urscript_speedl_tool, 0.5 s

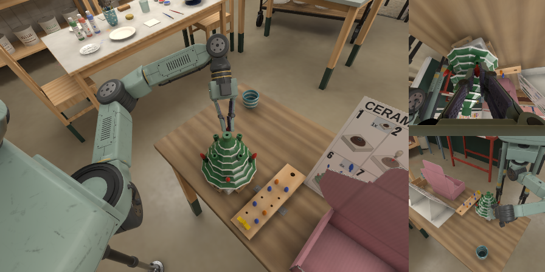R 15 526 456, 5 77 -64, 98 8 17, 11. Base. Camera 650, -9 78 62, 99 11 0

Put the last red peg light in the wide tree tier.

speedl(in_tool([0.007, -0.002, 0.022, -0.03, 0.00, 0.00]), a=5)
rq_move(237)
set_base([0.000, 0.000, 0.000])
